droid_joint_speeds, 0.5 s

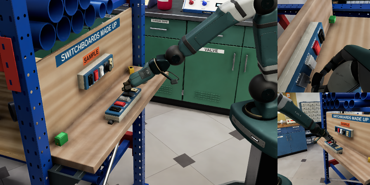R joints 22 3 128 -9 -62, 542 -223 936, 29 -69 -66, 92 38 0, 14, tips 15 27 124, 15 66 125, 7 45 63. Torso joints 470. Base. Camera 910 936 1551, -30 -83 -47, -94 34 -1

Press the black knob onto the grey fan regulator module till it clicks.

[0.01, -0.01, 0.01, -0.01, 0.01, 1.00, 0.000, 0.000, 0.000, 0.000, 0.000, 0.000, 0.000, 0.000, 0.000, 0.000, 0.000, 0.000, 0.000]
